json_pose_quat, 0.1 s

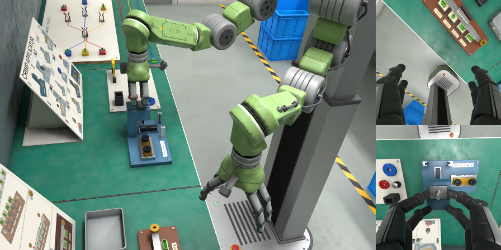R 525 -49 954, 1 1 -100, 5 100 1, 31, tips 18 -23 146, 18 24 146, -18 23 147, -18 -23 146. L 386 462 997, -1 0 -100, 65 -76 0, 126, tips 18 74 147, 18 -74 147, -18 -74 147, -18 74 147. Base. Camera 682 970 1681, -24 -74 -62, -96 26 7
{"right": {"position": [0.525, -0.049, 0.954], "rotation": [0.003, 0.023, 1.000, 0.005], "gripper": 0.031, "thumb": [0.018, -0.023, 0.146], "index": [0.018, 0.024, 0.146], "middle": [-0.018, 0.023, 0.147], "ring": [-0.018, -0.023, 0.146]}, "left": {"position": [0.386, 0.462, 0.997], "rotation": [0.000, 0.938, 0.346, -0.003], "gripper": 0.126, "thumb": [0.018, 0.074, 0.147], "index": [0.018, -0.074, 0.147], "middle": [-0.018, -0.074, 0.147], "ring": [-0.018, 0.074, 0.147]}, "base": [0.000, 0.000, 0.000]}

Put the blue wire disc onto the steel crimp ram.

{"right": {"position": [0.525, -0.049, 0.969], "middle": [-0.018, 0.022, 0.147]}}
